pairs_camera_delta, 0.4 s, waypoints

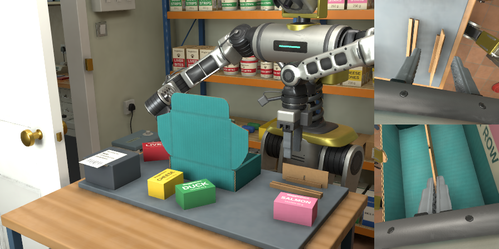R 33 99 1303, 60 78 -21, -59 25 -77, 2. L 285 69 1189, 3 96 29, 59 -25 77, 50. Base. Camera 1390, -4 -96 -29

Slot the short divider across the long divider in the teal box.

R: position x=+0 y=+0 z=+0 rotation rx=-0.2 ry=+0.1 rz=+0.2 grip=-2 | L: position x=+13 y=-1 z=-3 rotation rx=-0.3 ry=+0.3 rz=-0.3 | base forward=+0 left=+0 turn_left=+0.0
